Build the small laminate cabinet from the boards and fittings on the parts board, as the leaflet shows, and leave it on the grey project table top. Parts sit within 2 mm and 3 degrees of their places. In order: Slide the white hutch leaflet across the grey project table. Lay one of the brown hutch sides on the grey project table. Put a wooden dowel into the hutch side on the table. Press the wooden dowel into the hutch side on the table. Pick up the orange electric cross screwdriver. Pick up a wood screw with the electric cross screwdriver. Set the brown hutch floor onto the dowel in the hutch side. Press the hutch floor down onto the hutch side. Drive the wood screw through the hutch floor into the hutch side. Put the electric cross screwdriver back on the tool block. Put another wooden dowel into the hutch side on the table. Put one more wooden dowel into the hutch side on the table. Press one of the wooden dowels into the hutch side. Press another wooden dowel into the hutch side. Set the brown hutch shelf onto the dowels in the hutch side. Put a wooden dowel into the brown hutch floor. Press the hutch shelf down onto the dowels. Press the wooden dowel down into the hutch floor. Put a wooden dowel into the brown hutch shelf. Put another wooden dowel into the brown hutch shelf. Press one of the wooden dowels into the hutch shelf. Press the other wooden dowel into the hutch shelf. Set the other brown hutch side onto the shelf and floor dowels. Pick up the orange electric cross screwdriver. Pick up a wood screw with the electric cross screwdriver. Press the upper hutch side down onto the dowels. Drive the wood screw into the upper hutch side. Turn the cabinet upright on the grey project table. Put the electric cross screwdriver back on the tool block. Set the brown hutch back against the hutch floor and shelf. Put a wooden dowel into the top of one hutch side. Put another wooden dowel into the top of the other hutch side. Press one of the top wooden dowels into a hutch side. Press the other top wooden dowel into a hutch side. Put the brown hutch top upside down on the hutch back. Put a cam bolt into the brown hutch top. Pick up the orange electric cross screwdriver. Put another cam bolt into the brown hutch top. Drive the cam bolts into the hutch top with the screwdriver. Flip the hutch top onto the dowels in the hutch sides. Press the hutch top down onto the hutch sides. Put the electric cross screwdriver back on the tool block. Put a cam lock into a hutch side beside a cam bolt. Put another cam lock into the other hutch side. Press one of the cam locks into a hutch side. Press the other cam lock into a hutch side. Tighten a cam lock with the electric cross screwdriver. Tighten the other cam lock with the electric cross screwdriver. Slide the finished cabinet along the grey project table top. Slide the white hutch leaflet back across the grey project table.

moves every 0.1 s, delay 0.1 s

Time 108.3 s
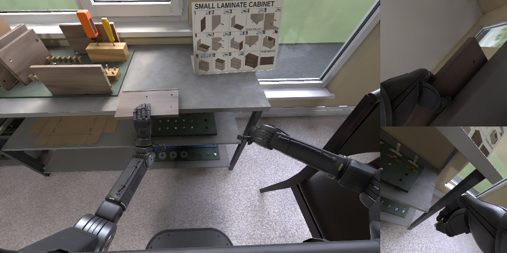C552 R569654349499600500531500595002t513531605i520546606m505546605r492534554l482533548e611589272 L459617364496484599487598515011t514467602i517443607m501445608r489446603l475447592e439623257 E498552

L499504499t500509501i500498499m501497498r500495500l500495500
Lt500518503i500494499m501492498r500489499l501492499
Lt499525503i500492498m501489497r500489499l503490499
Lt499529504m502493499r501494500l502490499
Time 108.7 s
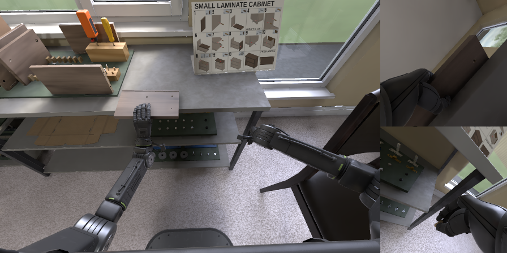C552 R569654349499600500531500595002t513531605i520546606m505546605r492534554l482533548e611589272 L459617364496484599487598515014t514467601i517439606m502441606r489440602l475441592e439623257 E498552

Lt499531503m501499500r501500500l502491499
Lt499534503l501497500
Lt499536501i501500500r500502500l500502500
Lt499538501i500502501l499504500
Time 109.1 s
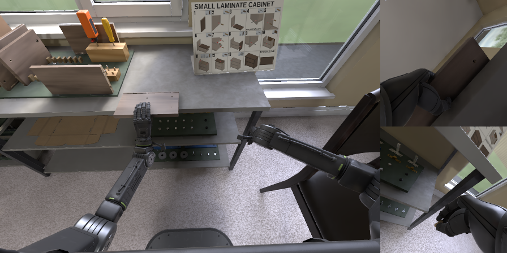C552 R569654349499600500531500595002t513531605i520546606m505546605r492534554l482533548e611589273 L459616365496484599487598516024t514471601i517433604m503435605r490435602l478430591e439623257 E498552

Lt499541500i500503501l499503500
Lt499541499
Lt500541499
Lt500539498
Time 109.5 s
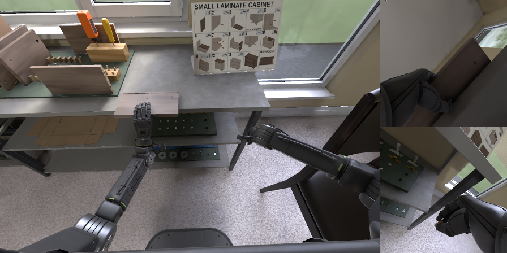C552 R569654350499600500531500595002t513531605i520546606m505546605r492534554l482533548e610589273 L459616364496483599487598516025t513473603i518436605m503436605r490436602l477434591e439624258 E498552

Lt501538499
L498509491t501536499
L499509473t502534499
L500510457t502532499e488509456
L500503451t500514499e488507454
L501499457t498488501
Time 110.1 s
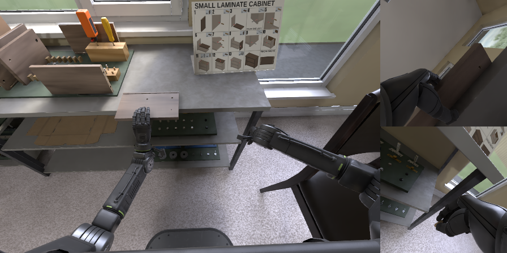C552 R569654349499600500531501595002t513531605i520546606m505546605r492534554l482533548e611589272 L459618357496485599487598514052t515500603i518436605m503436605r490436602l477434591e437625249 E498552

L501498467t497484502
L500499479t498487501
L500500488
hold
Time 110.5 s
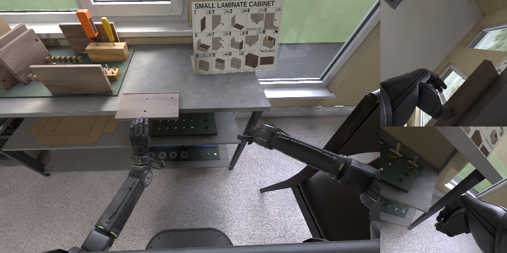C552 R569654349499600500531500595002t513531605i520546606m505546605r492534554l482533548e611588272 L460618345496486599487598514039t513488605i518436605m503436605r490436602l477434591e435626238 E498552

hold
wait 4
L500500500
hold
hold
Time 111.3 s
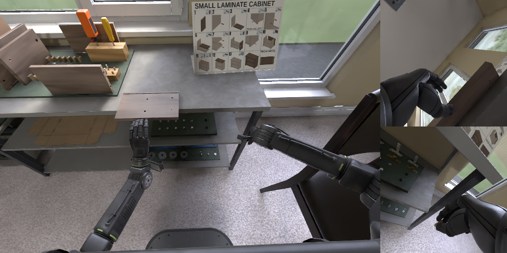C552 R569654349499600500531500595002t513531605i520546606m505546605r492534554l482533548e611588272 L460618344496485599487598514037t512485605i518436605m503436605r490436602l477434591e435626237 E498552

hold
R488482502500496502500
R476464506501492503500
R467450508501489505500
R464446508501488505500
